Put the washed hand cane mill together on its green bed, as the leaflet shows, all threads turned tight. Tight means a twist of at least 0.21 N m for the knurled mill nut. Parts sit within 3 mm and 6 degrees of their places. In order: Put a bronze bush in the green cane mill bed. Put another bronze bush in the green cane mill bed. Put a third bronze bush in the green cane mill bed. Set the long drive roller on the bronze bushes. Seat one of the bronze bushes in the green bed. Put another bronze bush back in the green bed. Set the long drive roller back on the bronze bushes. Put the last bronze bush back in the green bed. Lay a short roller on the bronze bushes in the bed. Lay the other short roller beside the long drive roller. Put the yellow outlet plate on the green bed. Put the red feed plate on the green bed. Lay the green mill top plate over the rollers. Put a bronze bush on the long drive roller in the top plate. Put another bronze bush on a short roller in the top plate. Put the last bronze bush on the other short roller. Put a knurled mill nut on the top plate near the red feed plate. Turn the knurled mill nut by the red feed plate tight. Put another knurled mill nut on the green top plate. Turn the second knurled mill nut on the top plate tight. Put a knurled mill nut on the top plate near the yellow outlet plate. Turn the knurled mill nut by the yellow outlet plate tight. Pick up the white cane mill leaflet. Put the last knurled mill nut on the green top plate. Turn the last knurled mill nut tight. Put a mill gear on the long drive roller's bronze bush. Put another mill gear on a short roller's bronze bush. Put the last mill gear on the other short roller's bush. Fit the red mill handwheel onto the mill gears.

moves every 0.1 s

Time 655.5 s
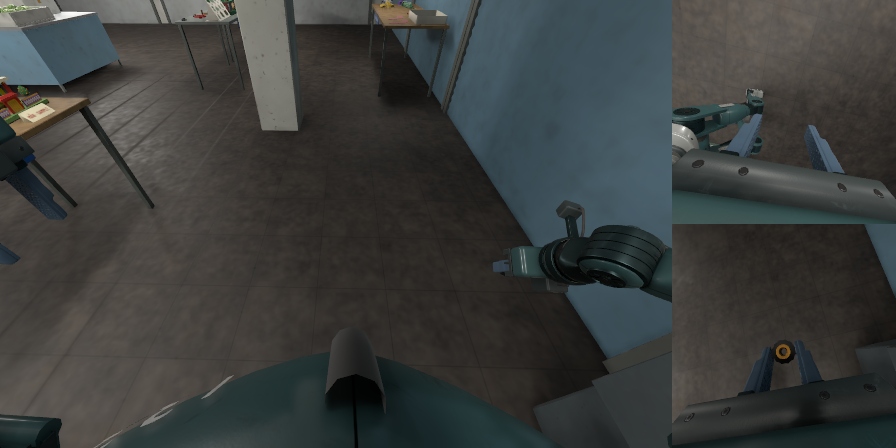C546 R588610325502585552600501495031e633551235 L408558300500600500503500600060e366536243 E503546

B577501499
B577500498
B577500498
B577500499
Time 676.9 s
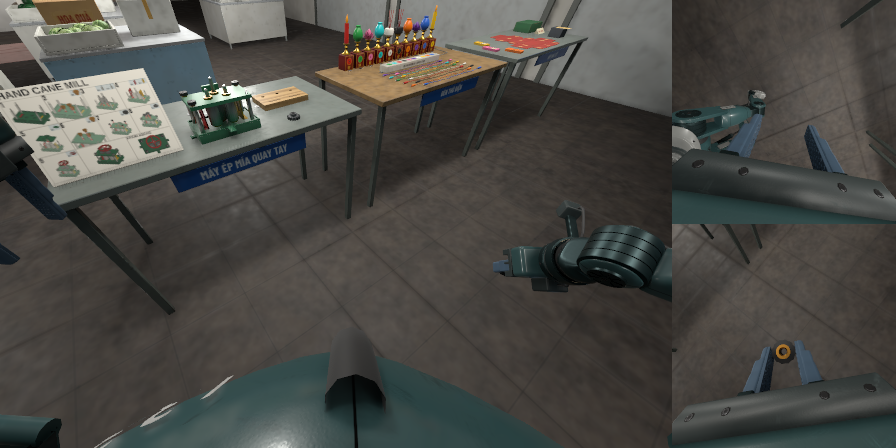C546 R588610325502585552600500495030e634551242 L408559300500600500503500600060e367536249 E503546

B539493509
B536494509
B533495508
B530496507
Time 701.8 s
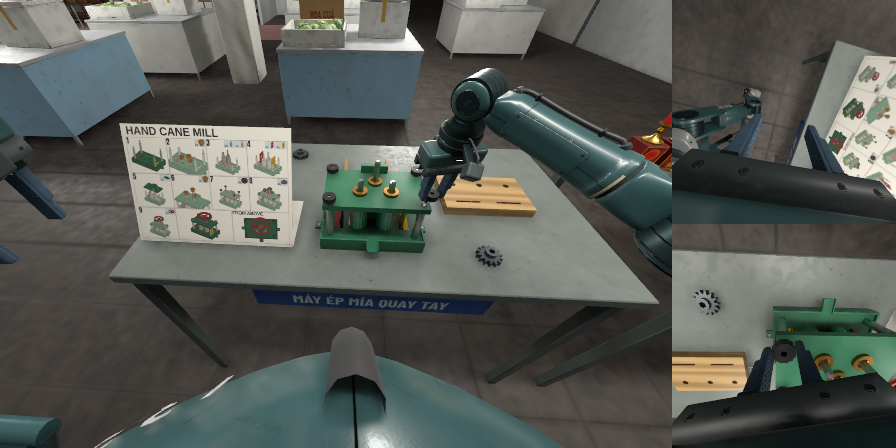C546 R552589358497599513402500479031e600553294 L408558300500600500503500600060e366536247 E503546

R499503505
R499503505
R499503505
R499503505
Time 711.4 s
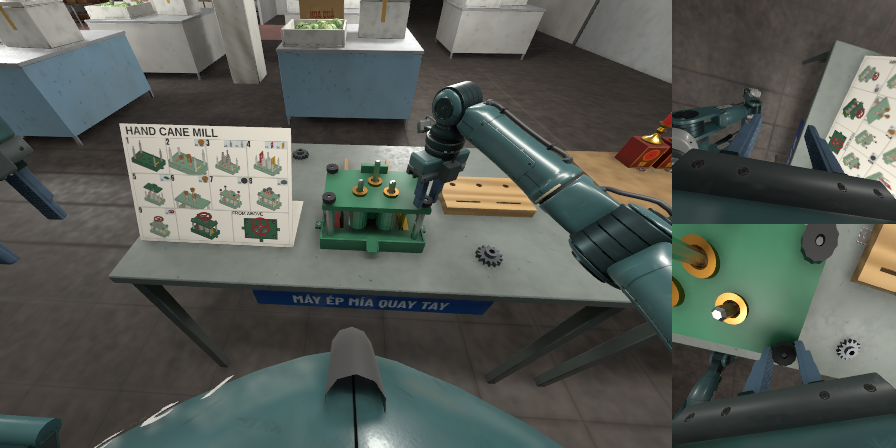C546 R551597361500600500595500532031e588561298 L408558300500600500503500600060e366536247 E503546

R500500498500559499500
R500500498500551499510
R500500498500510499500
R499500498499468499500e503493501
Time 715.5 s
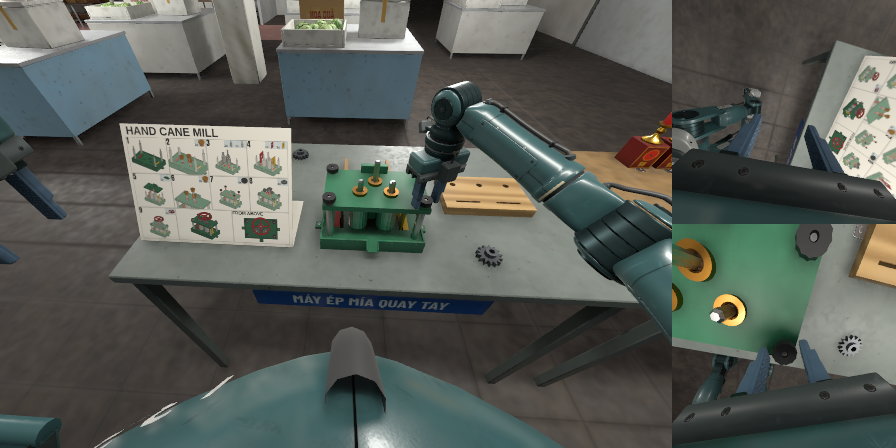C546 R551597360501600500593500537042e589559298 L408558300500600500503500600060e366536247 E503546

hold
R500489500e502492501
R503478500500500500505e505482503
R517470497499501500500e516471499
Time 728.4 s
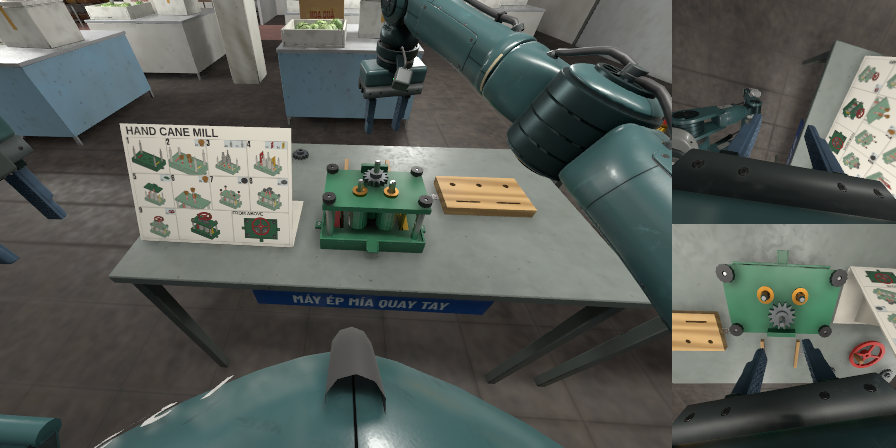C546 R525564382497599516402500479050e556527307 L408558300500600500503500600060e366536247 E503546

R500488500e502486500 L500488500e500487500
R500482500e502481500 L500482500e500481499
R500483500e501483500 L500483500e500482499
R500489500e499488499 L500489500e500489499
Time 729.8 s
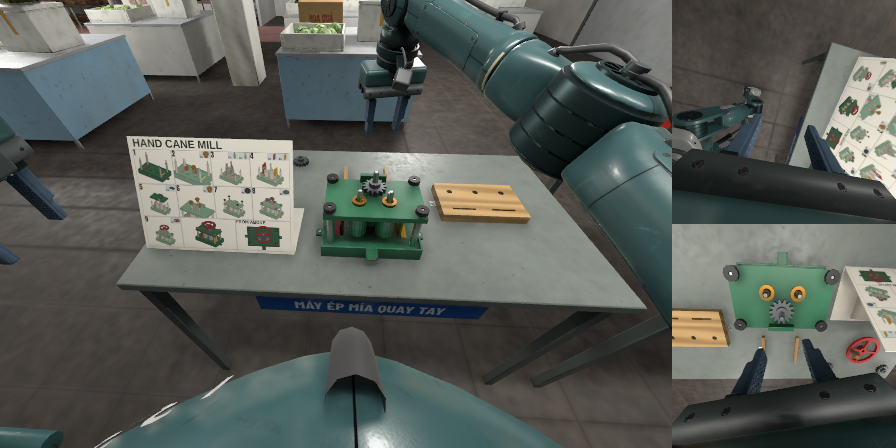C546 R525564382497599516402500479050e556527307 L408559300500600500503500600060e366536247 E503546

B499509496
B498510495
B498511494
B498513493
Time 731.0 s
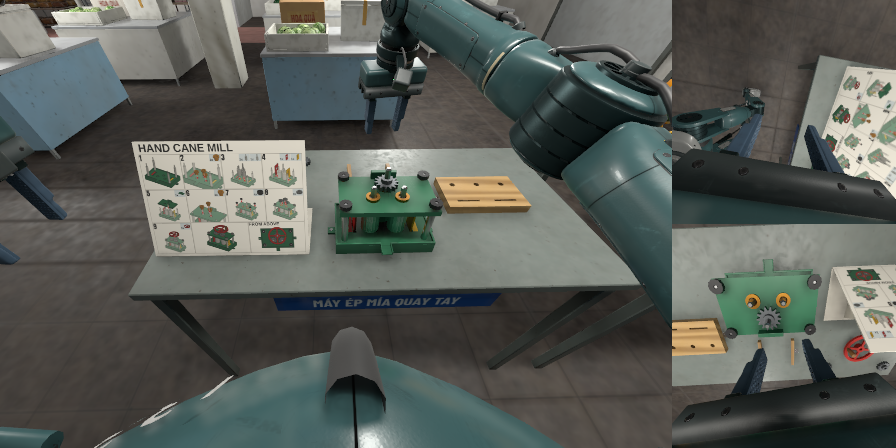C546 R525564382497599516402500479050e555527307 L408559300500600500503500600060e365536247 E503546

B496527486
B496529485
B496530484
B496530484
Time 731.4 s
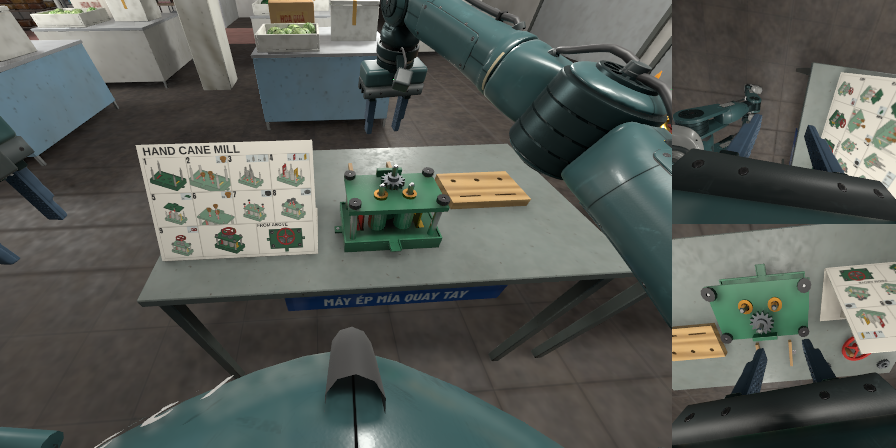C546 R525564382497599516402500479050e556527307 L408559300500600500503500600060e366536247 E503546

B496531483
B495532483
B495534482
B495535481
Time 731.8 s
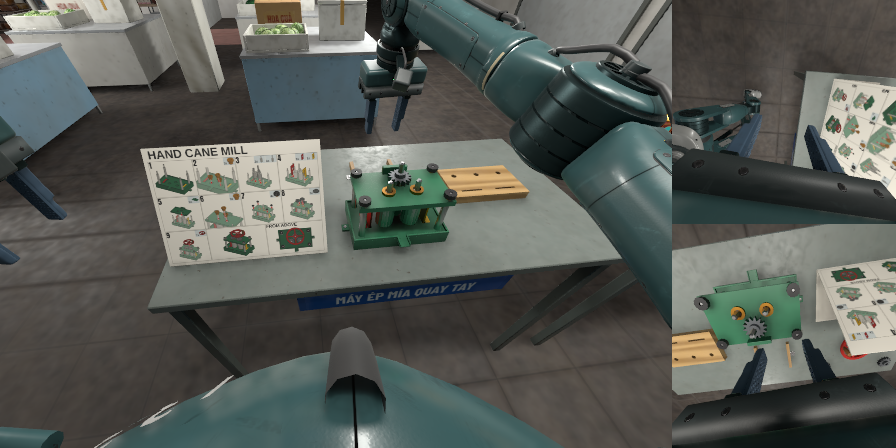C546 R525564382497599516402500479050e555527306 L408558300499600500503500600060e364536248 E503546

B495536481
B495537481
B495538480
B495538480
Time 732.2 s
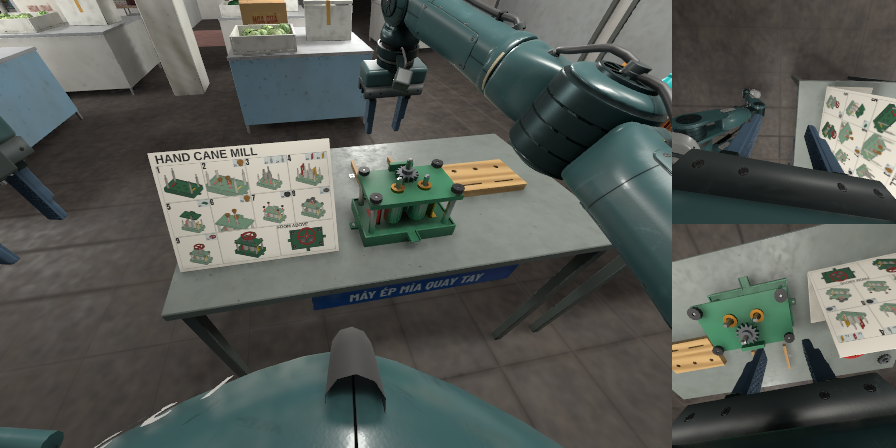C546 R525564382497599516402500479050e556527307 L408559300500600500503500600060e366536247 E503546

B495538480
B495539479
B495539479
B495540479
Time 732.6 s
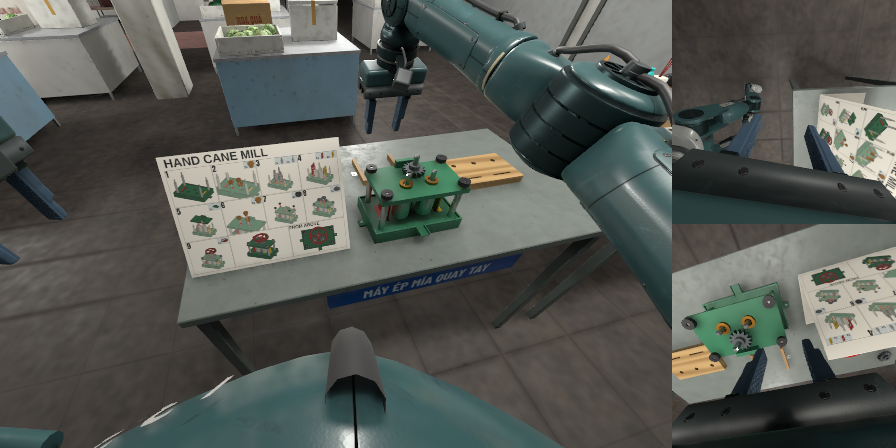C546 R525564382497599516402500479050e556527307 L408559300500600500503500600060e366536247 E503546

B494541478
B494542478
B495542478
B495541478
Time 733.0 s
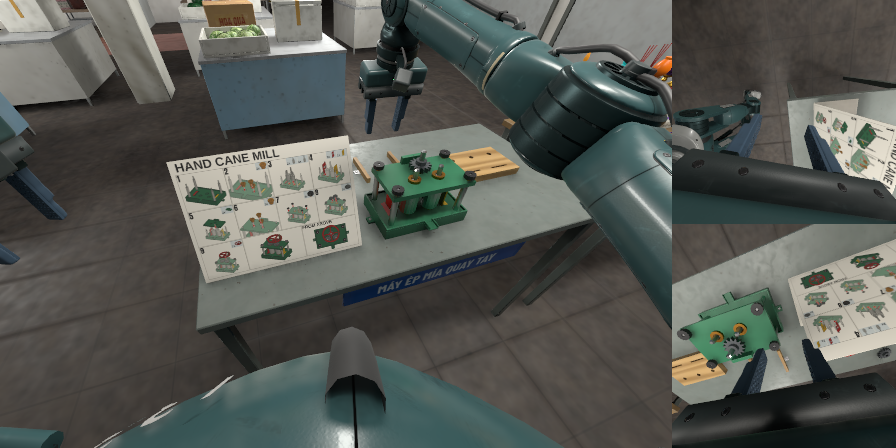C546 R525564382497599516402500479050e556527307 L408558300500600501503500600060e366536247 E503546

B495540478
B494541478
B494541479
B494542478
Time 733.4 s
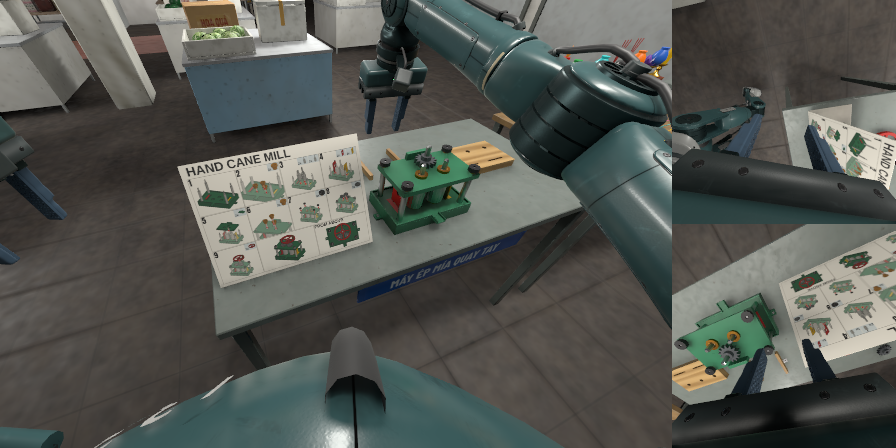C546 R525564382497599516402500479050e556527307 L408558300499600500503500600060e366536247 E503546

B495541478
B495540479
B495540479
B495540479
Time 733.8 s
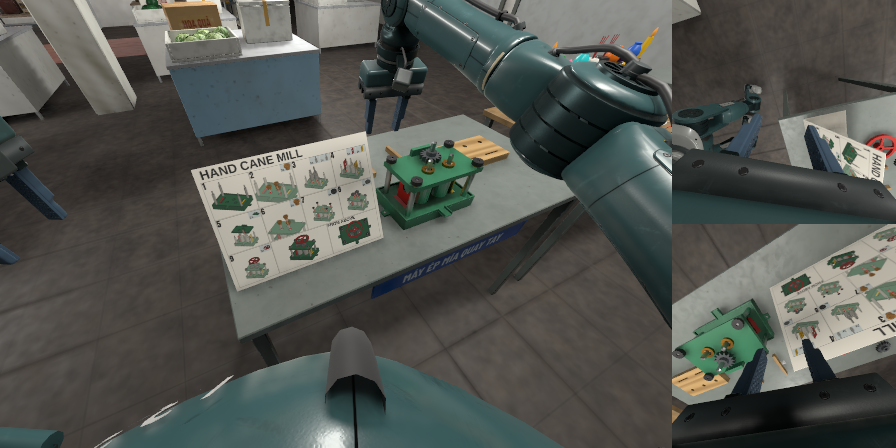C546 R525564382497599516402500479050e555527306 L408558300500600500503500600060e364536248 E503546

B495539479
B495538480
B494538480
B494537480
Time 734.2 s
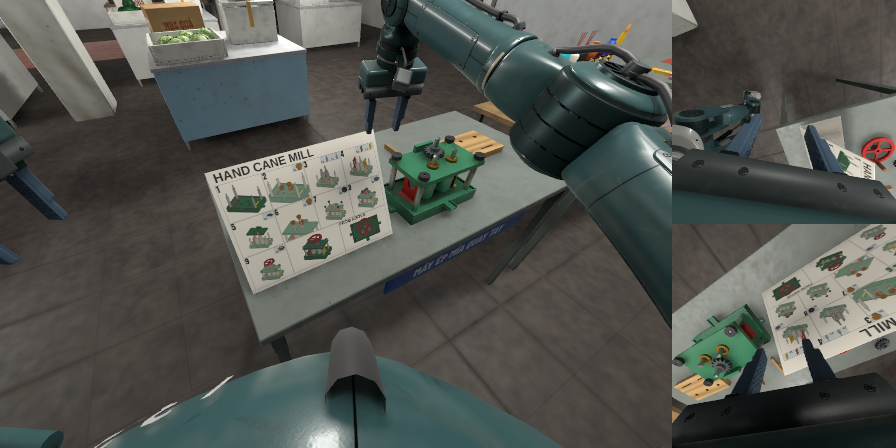C546 R525564382497599516402500479050e556527307 L408558300499600500503500600060e366536247 E503546

B495536481
B496536481
B496535481
B495534482
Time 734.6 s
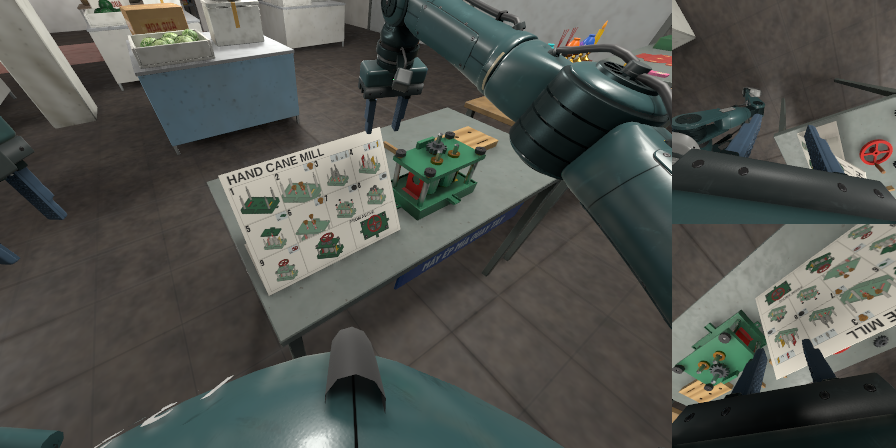C546 R525564382497599516402500479050e555527306 L408558300500600500503500600060e365536248 E503546

B495532483
B496531484
B496530484
B496529484
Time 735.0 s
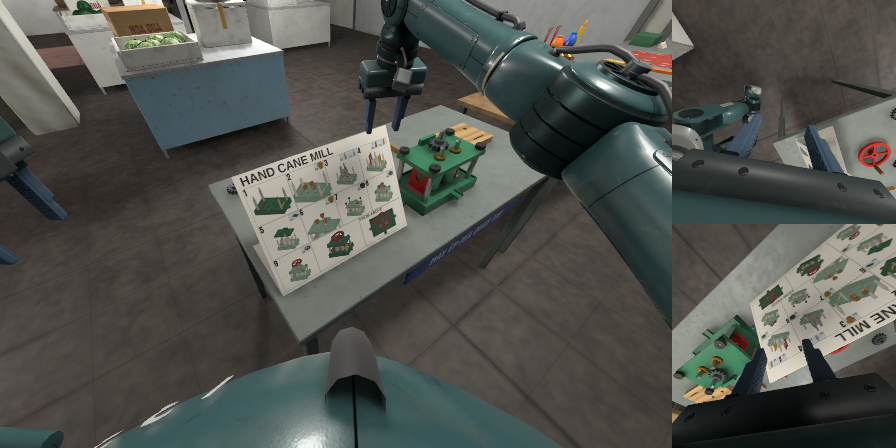C546 R525564382497599516402500479050e556527307 L408559300500600500503500600060e366536247 E503546

B496527485
B496526486
B496525487
B497524487
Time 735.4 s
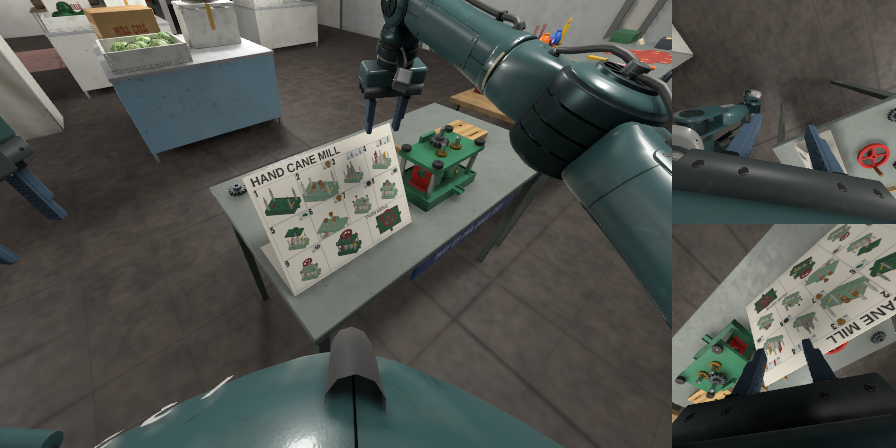C546 R525564382497599516402500479050e555527307 L408558300500600500503500600060e365536247 E503546

B497523488
B497521489
B497520490
B497518491
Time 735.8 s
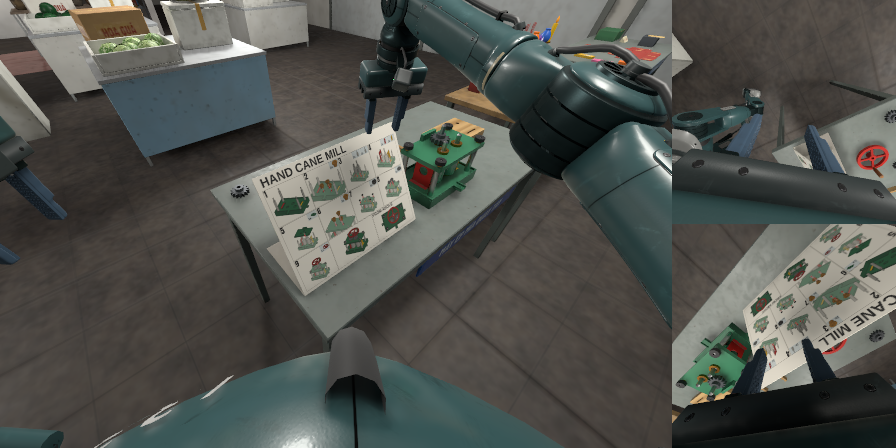C546 R525564382497599516402500479050e556527307 L408559300500600500503500600060e366536247 E503546

B498516491
B498514492
B498513493
B498511494
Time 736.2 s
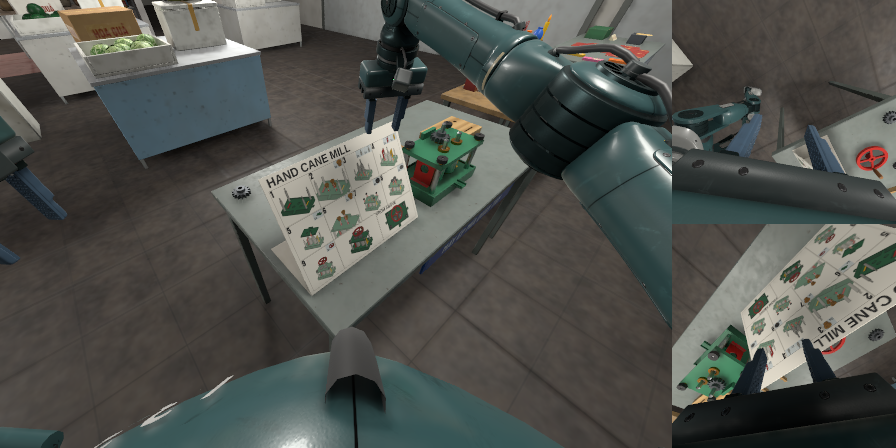C546 R525564382497599516402500479050e556527307 L408559300500600500503500600060e366536247 E503546

B499510495
B499508496
B499506497
B499504498
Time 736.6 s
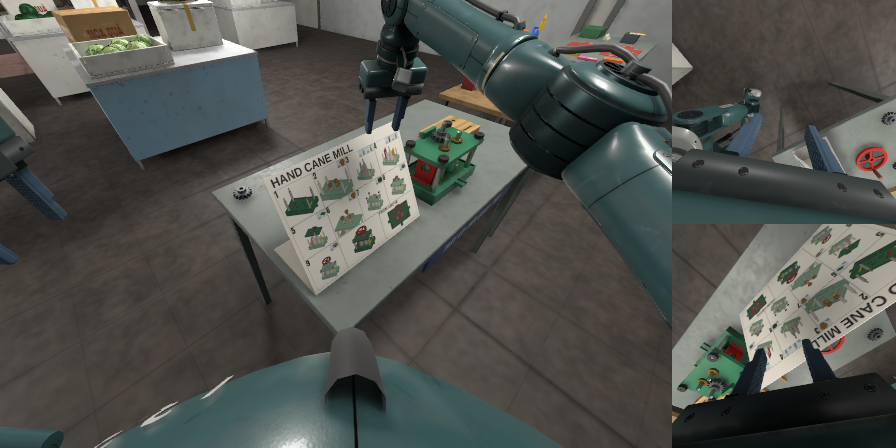C546 R525564382497599516402501479050e556527307 L408559300500600500503500600060e366536247 E503546

B500503498
hold
B500501499
B500503498
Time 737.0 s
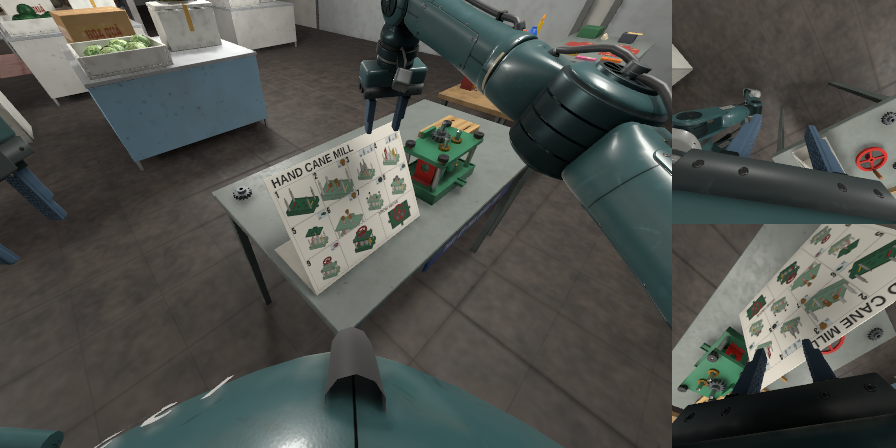C546 R525564382497599516402500479050e556527307 L408559300500600500503500600060e366536247 E503546

B501506496
B502508494
B502511492
B503513490
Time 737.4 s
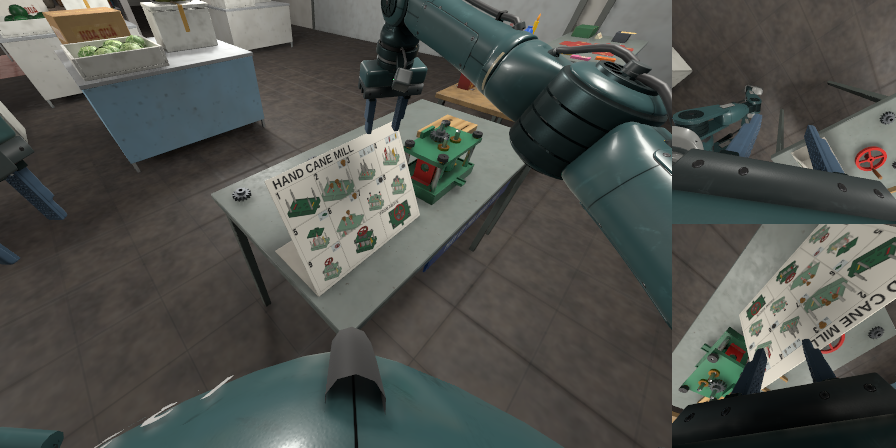C546 R525564382497599516402500479050e556527307 L408558300499600500503500600060e366536247 E503546

B503515488
B504517486
B504519485
B505522483
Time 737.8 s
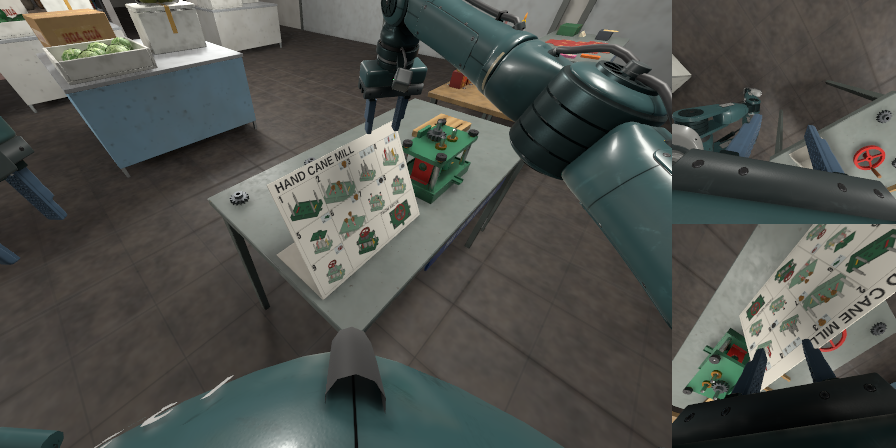C546 R525564382497599516402500479050e556527307 L408558300499600500503500600060e366536247 E503546

B505523482
B506525480
B506527479
B506529477
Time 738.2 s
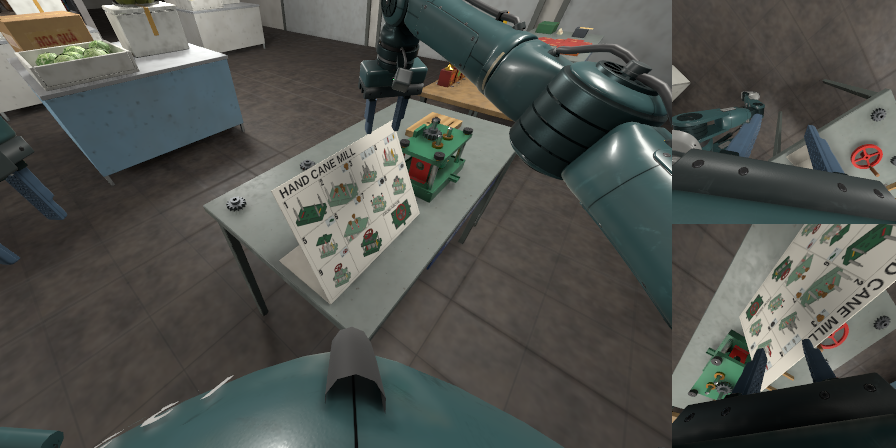C546 R525564382497599516402500479050e556527307 L408558300499600500503500600060e366536247 E503546

B507531476
B507532475
B507533474
B508534473
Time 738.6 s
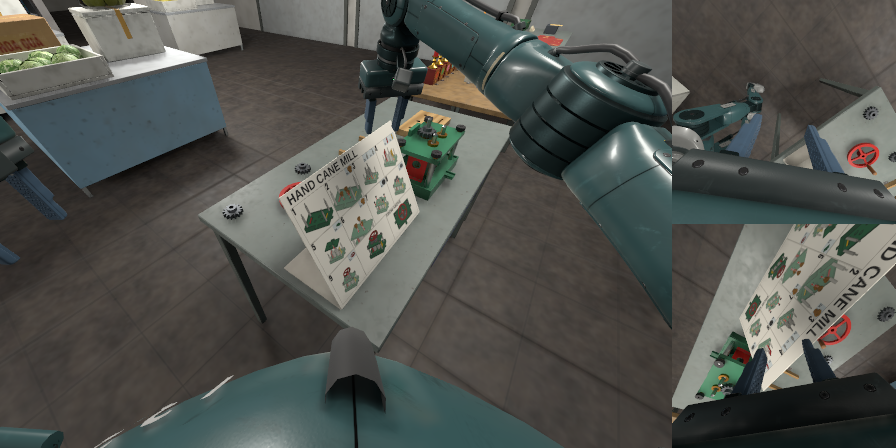C546 R525564382497599516402500479050e555527307 L408559300500600500503500600060e365536249 E503546

B508536473
B508537472
B509538470
B509538469
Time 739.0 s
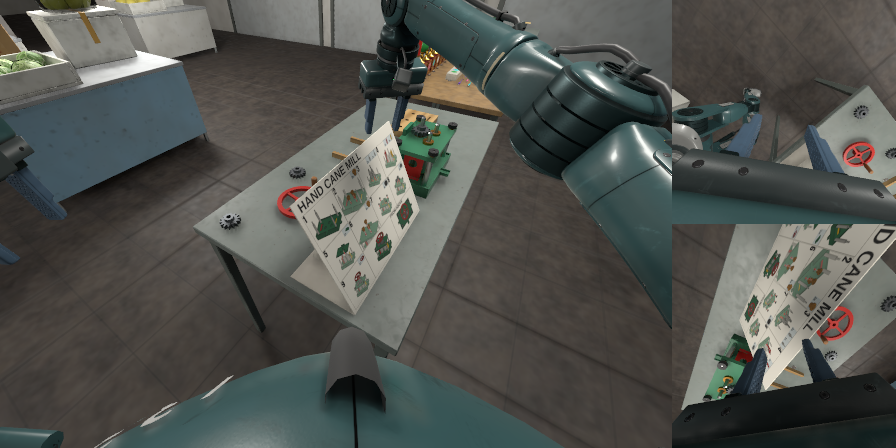C546 R525564382497599516402500479050e555527307 L408559300500600500503500600060e365536249 E503546

B509539469
B509540469
B510541469
B509540469
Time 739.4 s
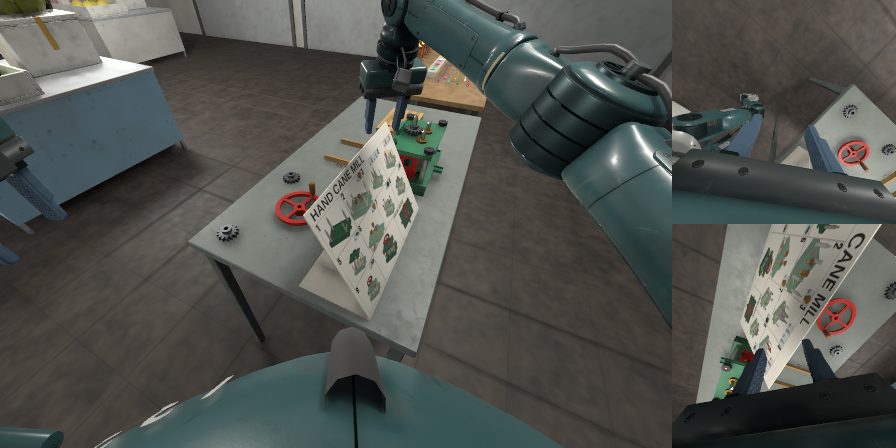C546 R525564382497599516402500479050e555527307 L408558300500600500503500600060e364536249 E503546

B509540468
B509540468
B510539469
B510539469
